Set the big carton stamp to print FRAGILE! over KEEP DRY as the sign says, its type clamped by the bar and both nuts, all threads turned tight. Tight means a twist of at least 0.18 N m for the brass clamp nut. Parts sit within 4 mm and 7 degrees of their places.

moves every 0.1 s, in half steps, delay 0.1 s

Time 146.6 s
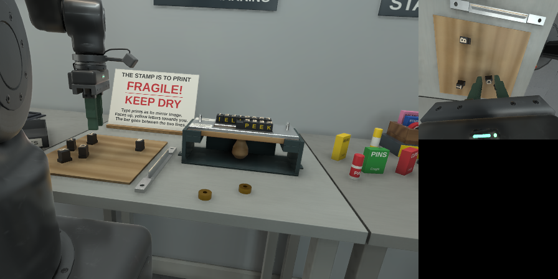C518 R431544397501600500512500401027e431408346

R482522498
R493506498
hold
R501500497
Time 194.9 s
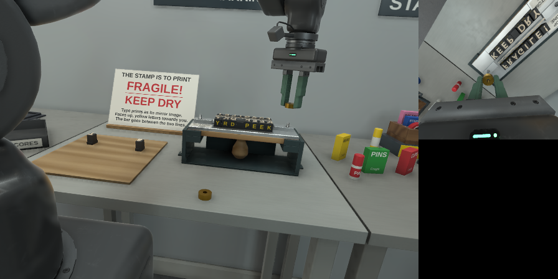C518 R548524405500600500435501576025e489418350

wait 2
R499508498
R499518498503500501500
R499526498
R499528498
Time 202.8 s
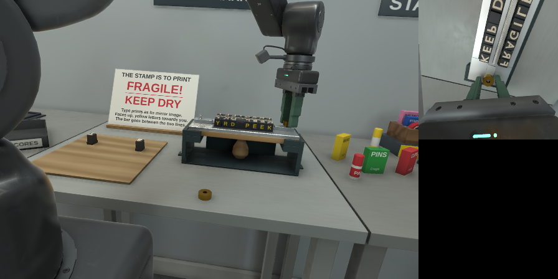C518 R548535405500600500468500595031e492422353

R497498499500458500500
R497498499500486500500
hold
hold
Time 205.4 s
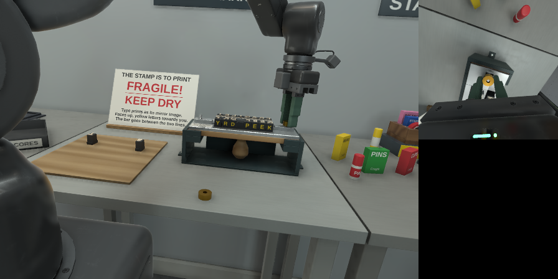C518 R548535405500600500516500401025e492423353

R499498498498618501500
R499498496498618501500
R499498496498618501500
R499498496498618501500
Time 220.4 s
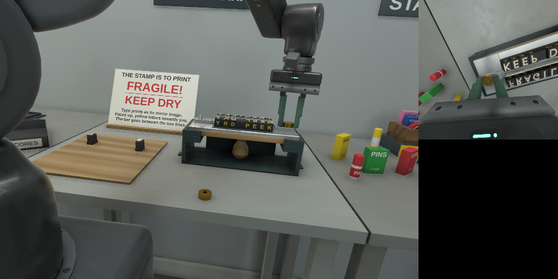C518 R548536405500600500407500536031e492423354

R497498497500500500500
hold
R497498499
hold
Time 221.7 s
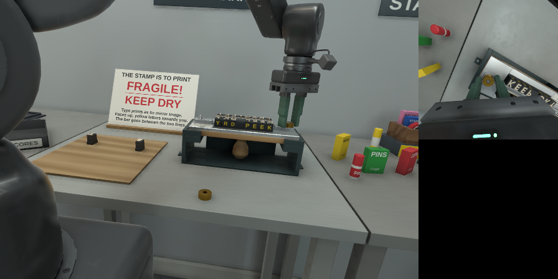C518 R548536405500600500416500446031e493423354

R499498496500384500500
R499498498500382500500
R497498499500382500500
R497498499500384500500
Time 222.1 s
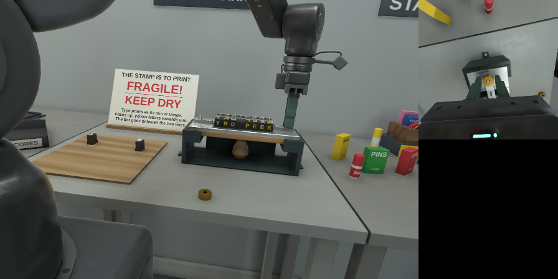C518 R548536405500600499488499401031e493423354

R497498499500384500500
R499498498501382502500
R499498498501382502500
R497498499502384499500
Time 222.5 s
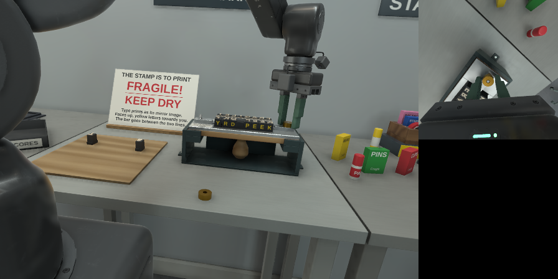C518 R548536405500600499568500427031e493423354

R497498499502384499500
R497496499500382500500
R499496498500382500500
R497498499500382500500
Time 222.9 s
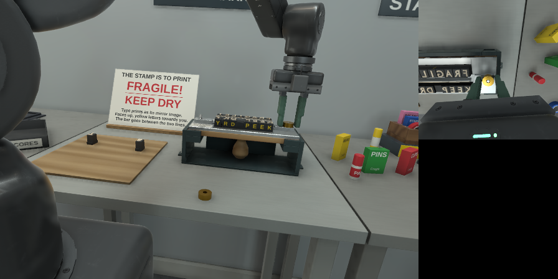C518 R548536405500600500600500505031e493423354

R497498499500384500500
R497498499500384500500
R499498498502382499500
R499498498502382499500
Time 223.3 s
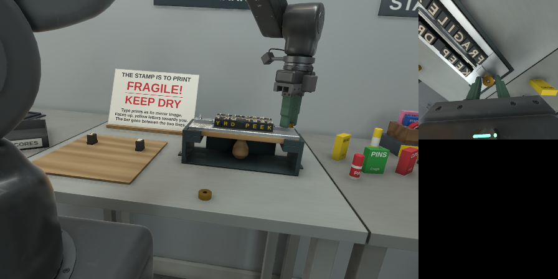C518 R548536405500600500569500572031e493423354

R497498499500384500500
R497498499500384500500
R497498499500386500500
R499498496500402500500
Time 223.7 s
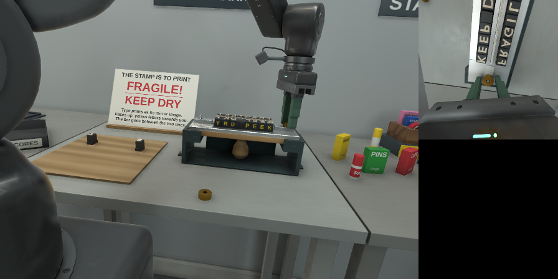C518 R548536405500600500478500598031e493423354

R497498499500424500484
R497498499502456499500
hold
hold
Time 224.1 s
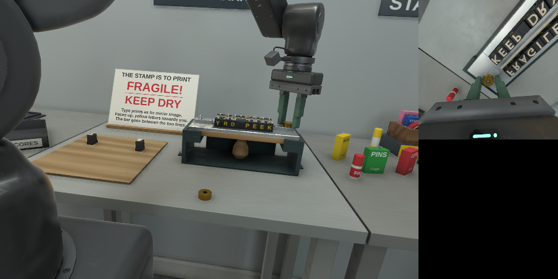C518 R548536405500600500437500577031e492423354

hold
hold
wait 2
R499498498500530500500
R499498498500562500500
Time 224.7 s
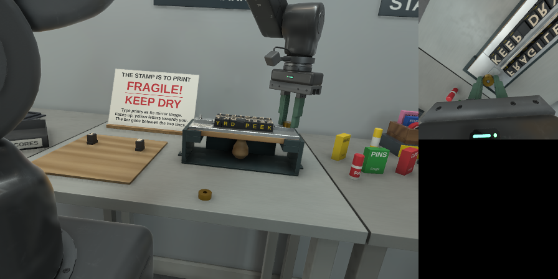C518 R548536405500600500439500579025e492423353

R499498498500588500500
R499498498500606500500
R499498498500616500500
R499498498500618500500
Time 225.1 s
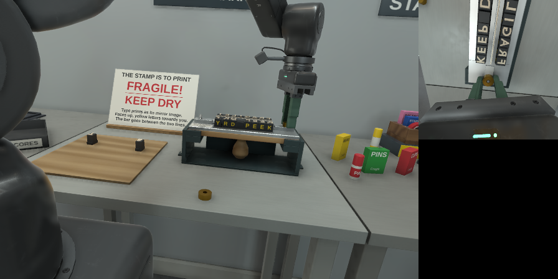C518 R548536405500600500493500600025e492423353

R499498498500616500500
R499498498500616500500
R499498498500618500500
R499498498500618500500
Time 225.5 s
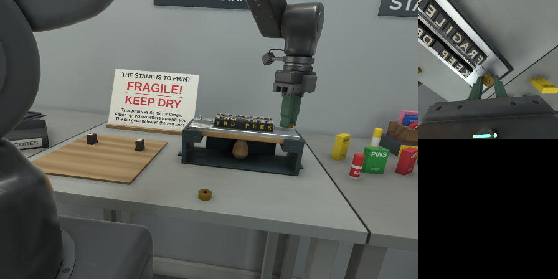C518 R548536405500600500579500562025e492423354

R499498498500618500500
R499498498500618500500
R499498496500616500500
R499498496500616500500
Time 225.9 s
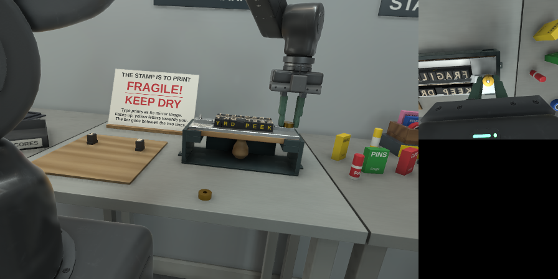C518 R548536405500600500598500479025e492423354

R499498496500618500500
R497498497500618500500
R497498497500618500500
R497498499500616500500
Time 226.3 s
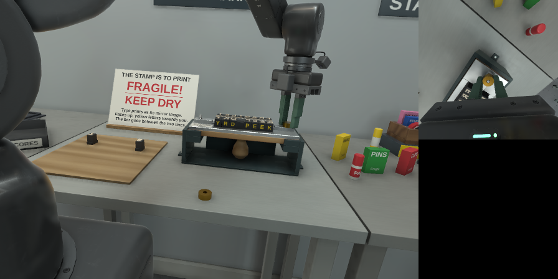C518 R548536405500600500547500412025e492423354

R499498498500616500500
R499498498500618500500
R499498498500618500500
R499498498500616500500
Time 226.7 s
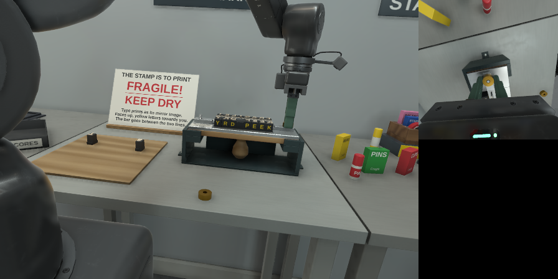C518 R548536405500600500474500403025e493423354

R497498499500462500500
hold
hold
hold
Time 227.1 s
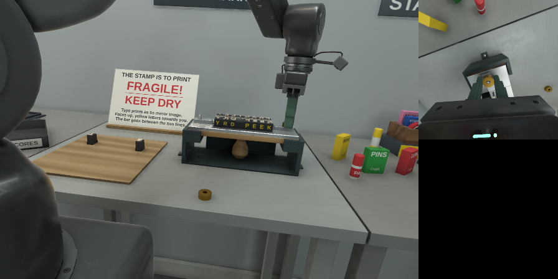C518 R548536405500600500468500405025e493423354

hold
R495498498500502500500
R495498498500508500500
R497498497500514500500
R497498499500516500500
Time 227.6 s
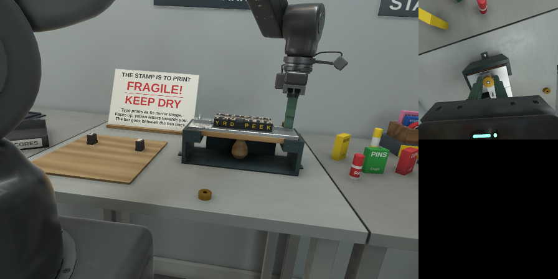C518 R548536405500600500467500406025e493423354

hold
hold
R497498499500506500510
R497498499500506500506
hold
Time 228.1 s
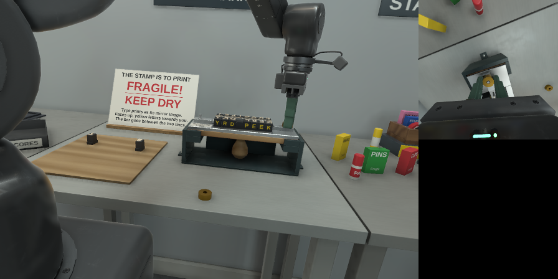C518 R548536404500600500462500407025e493423354

hold
hold
R497498499
hold
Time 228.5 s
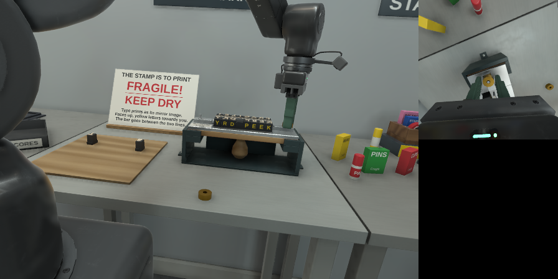C518 R548536405500600500461500408031e493423354

hold
R497486499
R497474497500496500503
R488460489500484500500
R477452478500468500500
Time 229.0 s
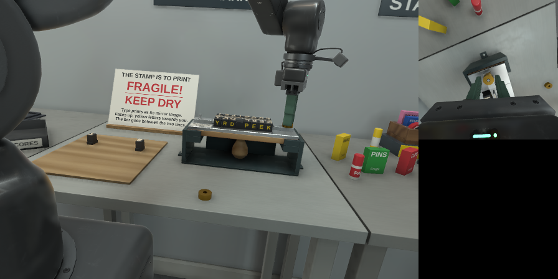C518 R548533405500600500461500408031e492422353

R463464467500446500500
R452484455500428500500
R446496449500418500500
R443498448500414500500
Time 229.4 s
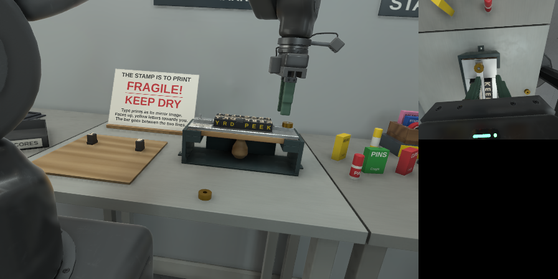C518 R542527399500600500490500400034e486414346

R441498449500412500500
R441498449500412500500
R443498446500412500500
R443500446500412500500
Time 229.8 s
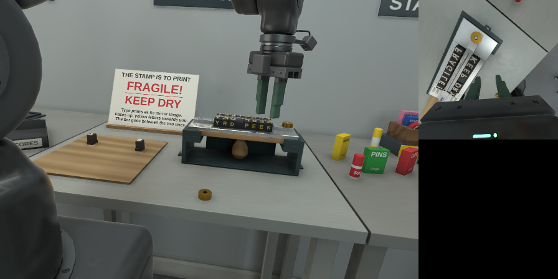C518 R529527387500600500559500419034e479407338

R443502448498412501500
R443508448498414501500
R443530448500414500500
R443556448500412500500
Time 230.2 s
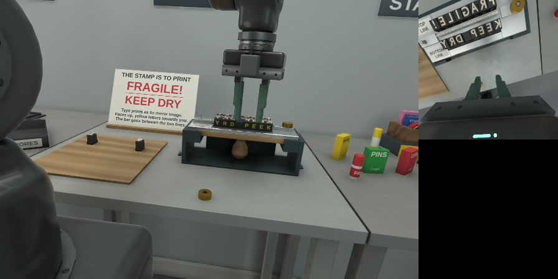C518 R518527378500600500593500464034e472402331

R443578448500412500500
R444592450500414500500
R450592454500422500500
R459584462500436500500
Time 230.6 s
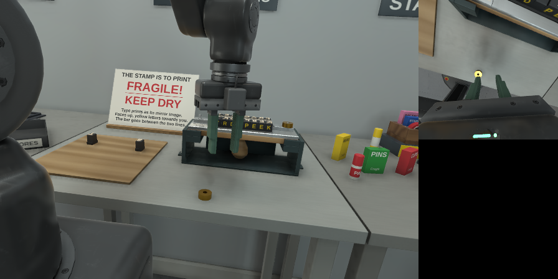C518 R505544365500600500593499536034e471404336

R472558474500458500500
R485532486500478500500
R494512494
R497502497500498500500
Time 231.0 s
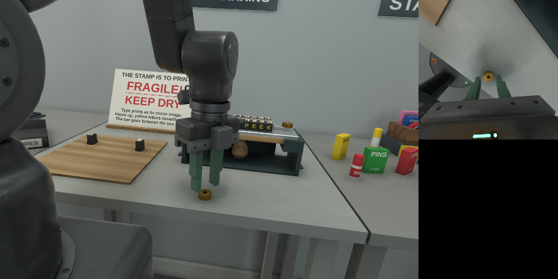C518 R498557359500600500576499565034e474410346

R499498498
hold
R500500500
hold
hold
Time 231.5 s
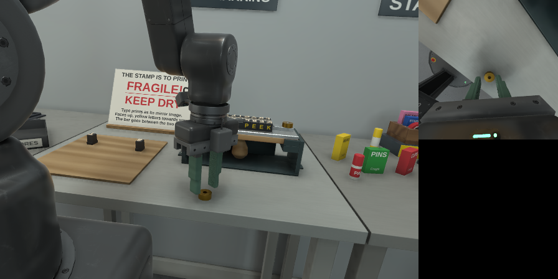C518 R498557359500600500575500566034e474410346

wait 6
R502500499
hold
R499500498
hold
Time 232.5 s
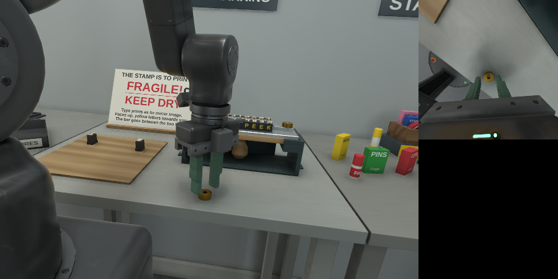C518 R499558359500600500576500566034e475410347

hold
R500500500501502502500
R503502503
R505506502500502500500
R503510501
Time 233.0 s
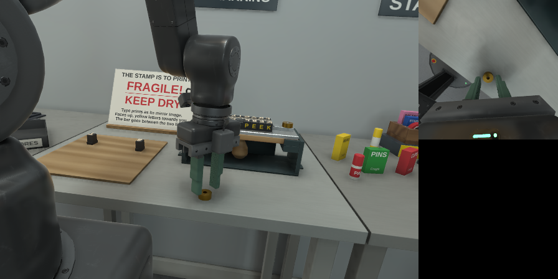C518 R499558360500600500576500565034e475411347

R500512500
R499514498
R499512498
R499508498
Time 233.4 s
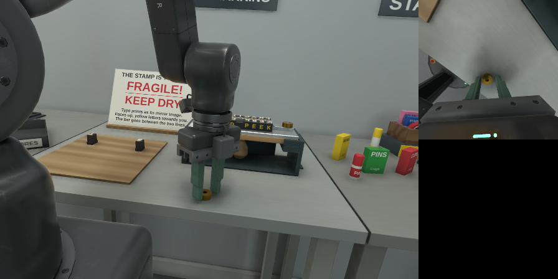C518 R500561360500600500576500564034e477413350

hold
hold
R497498499500500500484
hold
hold
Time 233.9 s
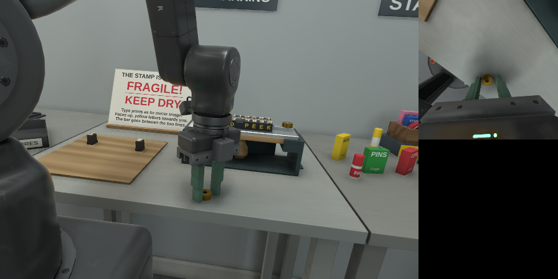C518 R500562360500600500576500564034e477414351

hold
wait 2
R499488504500494500504
R498472513500486500500
R497444533500464500500
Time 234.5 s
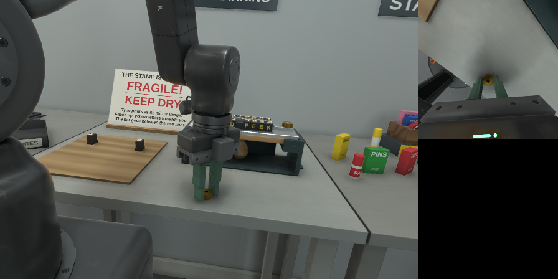C518 R499561360500600500575500566025e477413350

R493420551500442500500
R491406569500426500500
R490406578500416500500
R491406582500410500500
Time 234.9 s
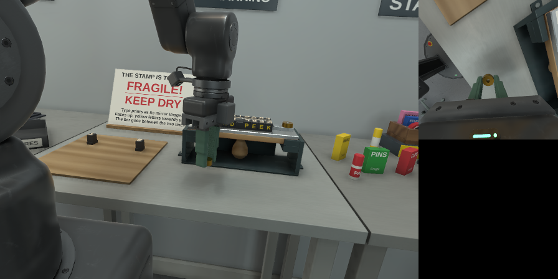C518 R498546371500600500545500589025e468405340

R491410582501410502500
R491428582501410502500
R491450582500410500500
R492474584500410500500
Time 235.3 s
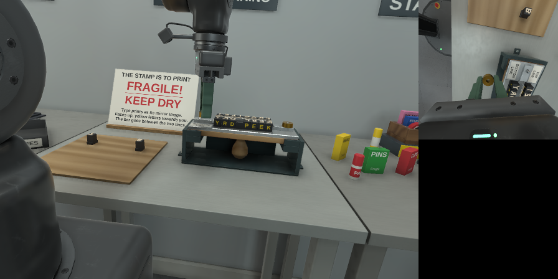C518 R496527389500600500479500598025e463402335

R491492582500412500500
R492500573503420501500
R492500560503432501500
R494498538502454499500
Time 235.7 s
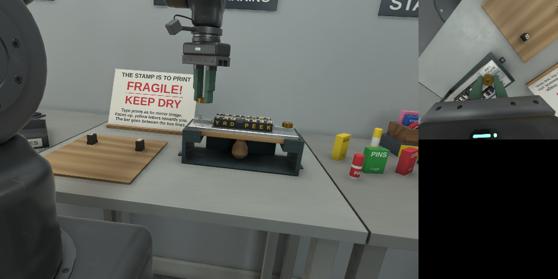C518 R495524406500600499425501566025e462406343

R497498520500476500500
hold
R500500500500498500500
hold
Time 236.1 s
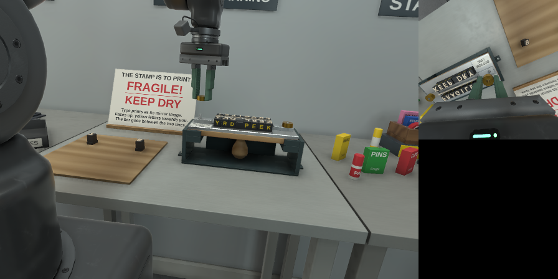C518 R494524412500600499412500547025e462408347

hold
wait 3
R497506499
R496516499
R496526501
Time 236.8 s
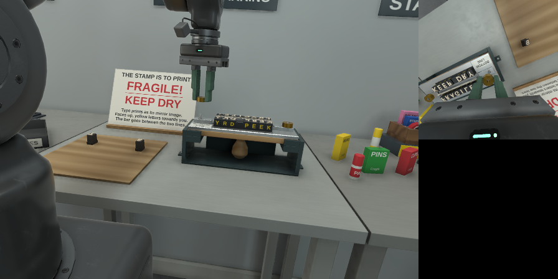C518 R494525412500600499412501547025e462408347

R498530501
R499526498
R499520496
R499514498
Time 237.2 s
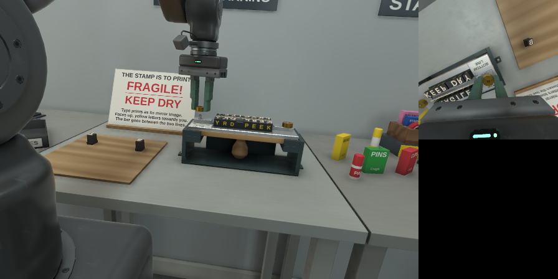C518 R494531413500600499412501547025e463411351

R499508498
R499506498
R499506498
R499506498
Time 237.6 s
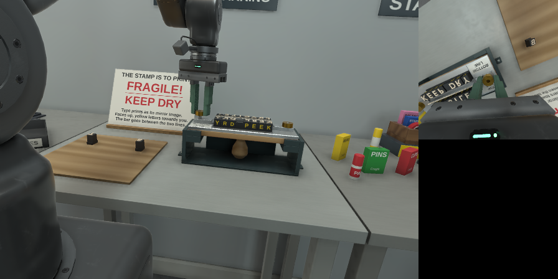C518 R493534412500600499412501547025e463412352

R499506498
R499504498
hold
hold
R499502498502530499490
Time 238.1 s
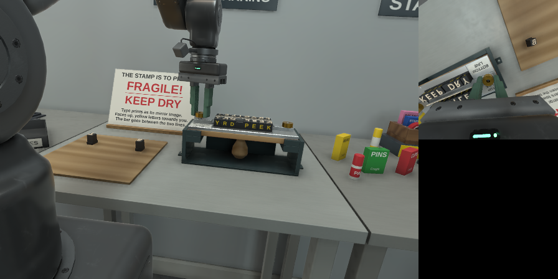C518 R494535413500600499412501547025e463412353

R499502498502562499500
R499502498500588500500
R499502498500608500500
R499502498502618499500
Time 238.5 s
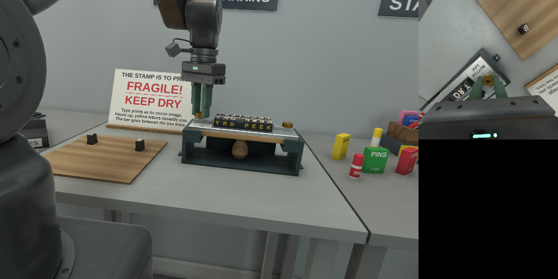C518 R494535412500600500436500577025e463412353

R499502498500618500500
R499502498500618500500
R499502498499620498500
R499502498499620498500
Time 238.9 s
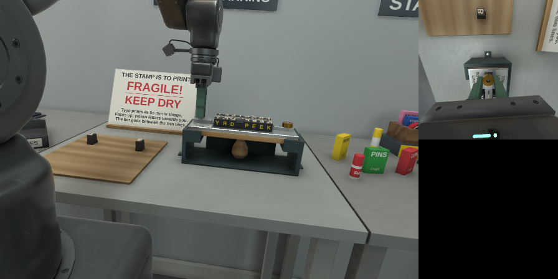C518 R494535412500600500518500598024e463412353

R497502499499618498500
R497502499499618498500
R497502499499620498500
R497502499499620498500
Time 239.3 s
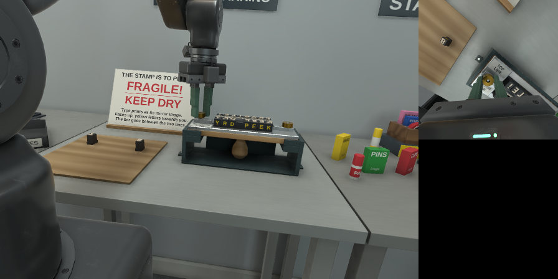C518 R494535412500600500587500550024e463412353

R497502499499618498500
R497502499500618500500
R497502499498618501500
R497502499498620501500
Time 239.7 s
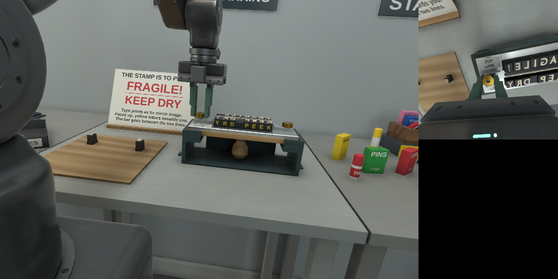C518 R493535412500600500597500475024e463412352

R497502499498620501500
R498502501498618501500
R498502501498618501500
R498502501498620501500
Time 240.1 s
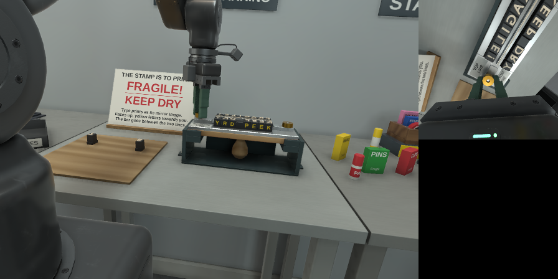C518 R493535412500600501533501406024e463412353

R498502501498620501500
R500502500498618501500
R500502500498618501500
R500502500500620500500
